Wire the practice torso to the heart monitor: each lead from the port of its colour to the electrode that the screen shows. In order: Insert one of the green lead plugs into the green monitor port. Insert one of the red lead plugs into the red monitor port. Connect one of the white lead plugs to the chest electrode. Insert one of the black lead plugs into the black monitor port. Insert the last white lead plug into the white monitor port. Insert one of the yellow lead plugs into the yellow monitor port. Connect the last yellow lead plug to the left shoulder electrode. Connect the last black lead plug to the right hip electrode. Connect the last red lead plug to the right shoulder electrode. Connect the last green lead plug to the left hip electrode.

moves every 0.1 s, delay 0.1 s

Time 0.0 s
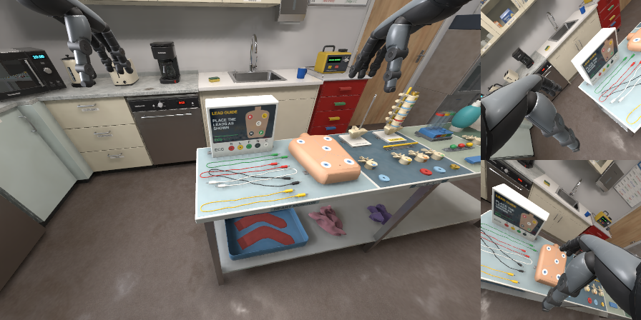C538 R571522350500600501503499600096t517487622i529606624m506607625r482607621e613532274 L430519348500600500496500400096t517513622i529394623m506393625r482393621e383527269 E502538

hold
R500498500 L500498500
R500493500e500493500 L500493500e500493500
R500486500e500486499 L500487500e500486499
R500480499e500481500 L500480499e500482501
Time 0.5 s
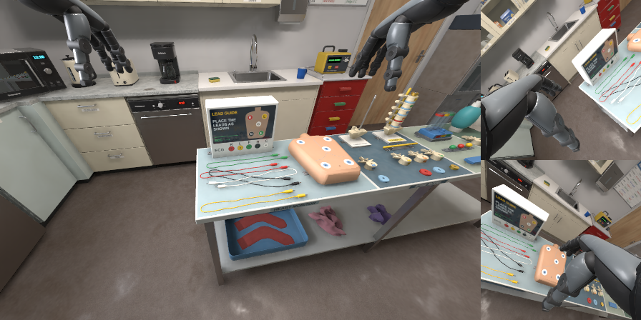C538 R571522350500600501503499600096t517487622i529606624m506607625r482607621e613533274 L430519349500600500496500400096t517513622i529394623m506393625r482393621e384528269 E502538

R500476499e499479502 L500475499e501479503
R500474500e499477501 L500474500e501477502
R500477500e500477500 L500477500e500478500
R500479500e500478500 L500479500e500478500
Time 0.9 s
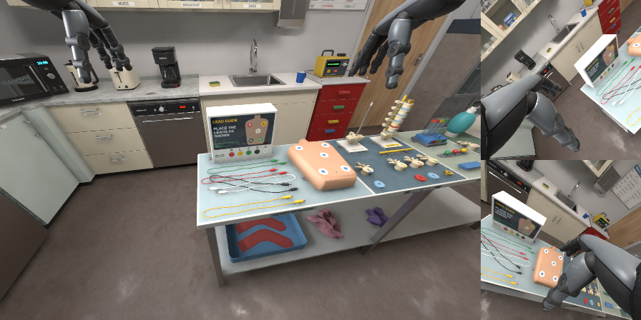C538 R572520350500600501503499600096t517487622i529606624m506607625r482607621e613533275 L430517349500600500496500400096t517513622i529394623m506393625r482393621e384528270 E502538

R500479500e500478500 L500479500e500478499
R500479500e500479500 L500478500e500479499
R500479499e500480500 L500479499e500480500
R500479500e500480500 L500480500e500480500
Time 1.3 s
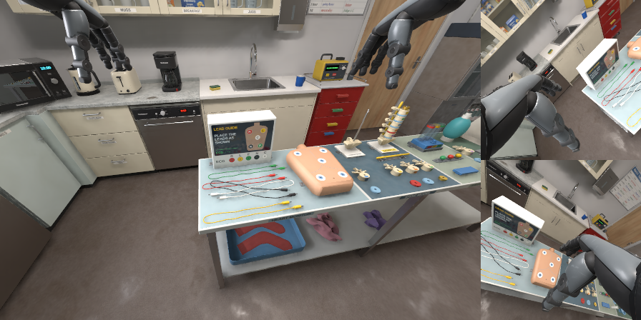C538 R572520350500600501503499600096t517487622i529606624m506607625r482607621e613532275 L430517349500600500496500400096t517513622i529394623m506393625r482393621e384528270 E502538

R500480500e500480500 L500480500e500480500
R499480500e500480500 L500479500e500480500
R499480500e500480500 L500480500e500480500
R500480500e500480500 L500481500e499480499
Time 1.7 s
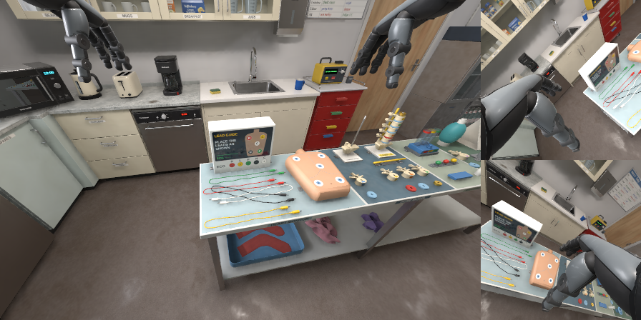C538 R571520350500600501503499600096t517487622i529606624m506607625r482607621e613532275 L430517349500600500496500400096t517513622i529394623m506393625r482393621e384528270 E502538

R500483500e502481498 L500484500e498480497
R500490499e503486497 L500489499e497484496
R500496499
R501499500
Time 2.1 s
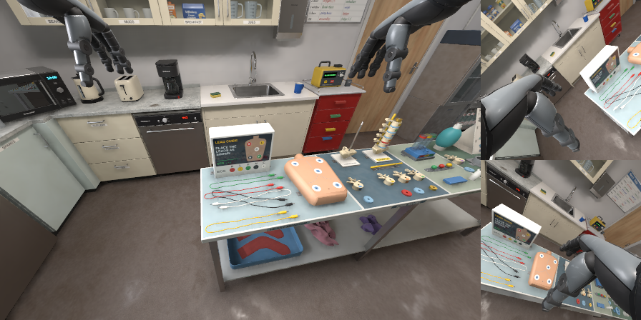C538 R571522350500600501503499600096t517487622i529606624m506607625r482607621e613533274 L430519348500600500497500400096t517513622i529394623m506393625r482393621e383528269 E502538

hold
hold
hold
hold
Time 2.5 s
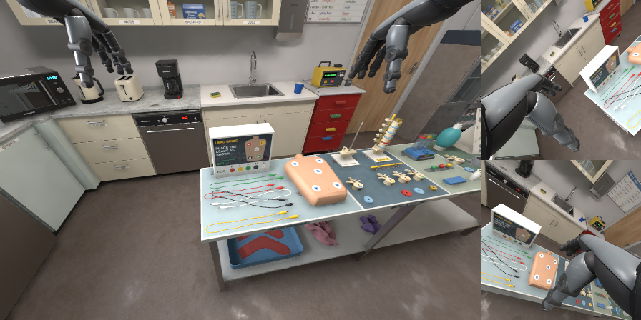C538 R572522350500600501503499600096t517487622i529606624m506607625r482607621e614532274 L430519348500600500496500400096t517513622i529394623m506393625r482393621e383527268 E502538

B500500495
B500500487
B500500477
R502500500 L502500501 B501500468
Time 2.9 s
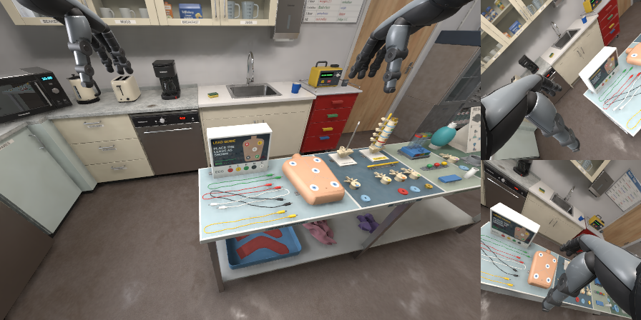C538 R572522350500600501503499600096t517487622i529606624m506607625r482607621e614532275 L430519348500600500496500400096t517513622i529394623m506393625r482393621e383527268 E502538

B501500460
R502500499 B501500453
L501499500 B501500447
R501499499 L501499499 B501500440
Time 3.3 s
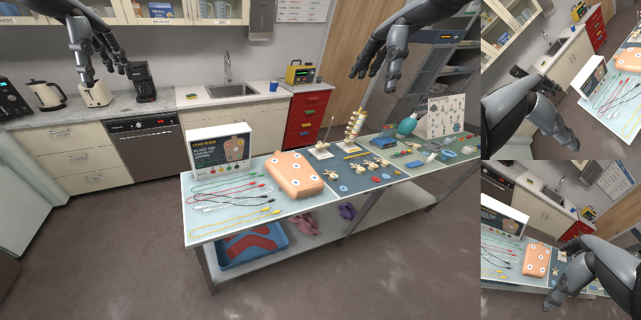C538 R572522350500600501503499600096t517487622i529606624m506607625r482607621e614532274 L430519349500600500496500400096t517513622i529394623m506393625r482393621e383527269 E502538

B501500434
B501500430
R501500499 B502500425
R501500499 L501499500 B502500421
